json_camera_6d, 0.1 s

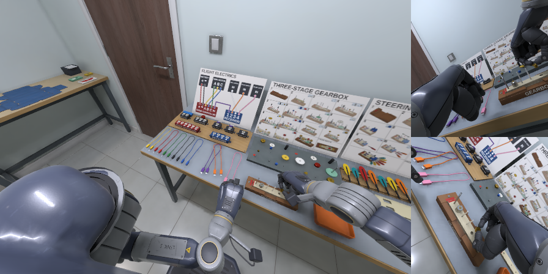R 296 206 529, -1 69 73, -6 -73 68, 2, tips 18 34 106, 18 57 108, 6 44 67, -10 41 60, -21 40 55. L 130 193 521, 39 0 92, -19 98 8, 0, tips 21 -44 80, 18 -48 125, 6 -43 74, -10 -40 66, -22 -38 60. Base. Camera 573, 0 -71 -70
{"right": {"position": [0.296, 0.206, 0.529], "rotation": [-0.998, 0.036, -0.048, -0.059, -0.726, 0.685], "gripper": 0.002, "thumb": [0.018, 0.034, 0.106], "index": [0.018, 0.057, 0.108], "middle": [0.006, 0.044, 0.067], "ring": [-0.010, 0.041, 0.060], "little": [-0.021, 0.040, 0.055]}, "left": {"position": [0.130, 0.193, 0.521], "rotation": [0.899, 0.210, -0.384, -0.193, 0.978, 0.085], "gripper": 0.000, "thumb": [0.021, -0.044, 0.080], "index": [0.018, -0.048, 0.125], "middle": [0.006, -0.043, 0.074], "ring": [-0.010, -0.040, 0.066], "little": [-0.022, -0.038, 0.060]}, "base": [0.000, 0.000, 0.000]}

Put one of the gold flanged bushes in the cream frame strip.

{"right": {"position": [0.296, 0.218, 0.539], "rotation": [-0.998, 0.037, -0.047, -0.059, -0.727, 0.684], "gripper": 0.000, "thumb": [0.017, 0.036, 0.105], "index": [0.018, 0.054, 0.106], "middle": [0.006, 0.044, 0.067], "ring": [-0.010, 0.041, 0.060], "little": [-0.021, 0.040, 0.055]}, "left": {"position": [0.130, 0.193, 0.521], "rotation": [0.899, 0.210, -0.384, -0.192, 0.978, 0.085], "gripper": 0.000, "thumb": [0.021, -0.044, 0.081], "index": [0.017, -0.049, 0.125], "middle": [0.006, -0.043, 0.075], "ring": [-0.010, -0.041, 0.066], "little": [-0.022, -0.039, 0.061]}, "base": [0.000, 0.000, 0.000]}
